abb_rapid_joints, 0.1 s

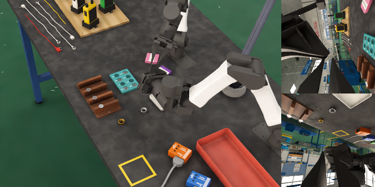R joints 41 -35 129 34 101 -13, 300 -145 1035, 71 37 -60, -62 73 -29, 18. L joints 40 28 115 -57 33 74, 316 -130 1026, -12 -99 4, 32 -7 -94, 16. Camera 1095 893 2207, -40 -57 -71, -82 57 1
T_ROB_R: MoveAbsJ [41.4,-34.6,128.6,33.5,101.2,-12.7], vmax, fine, tool0;
T_ROB_R: g_MoveTo 18.0;
T_ROB_L: MoveAbsJ [39.9,27.9,115.0,-56.9,33.3,74.1], vmax, fine, tool0;
T_ROB_L: g_MoveTo 16.0;

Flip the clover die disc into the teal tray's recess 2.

T_ROB_R: MoveAbsJ [38.9,-39.5,132.7,34.3,99.5,-12.7], vmax, fine, tool0;
T_ROB_R: g_MoveTo 17.1;
